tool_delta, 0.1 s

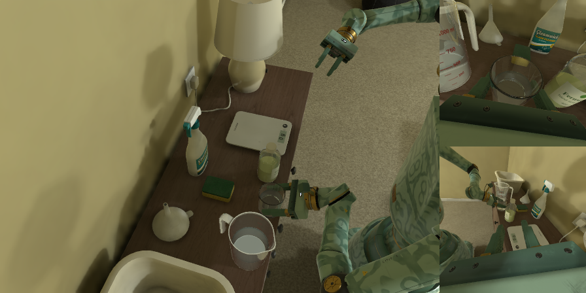R 329 738 916, -57 32 -75, -81 -38 45, 36. L 131 942 542, -89 41 22, 25 2 97, 76. Camera 998, -2 78 63, 100 2 0

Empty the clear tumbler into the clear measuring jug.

R500500500 L523500490500500500490
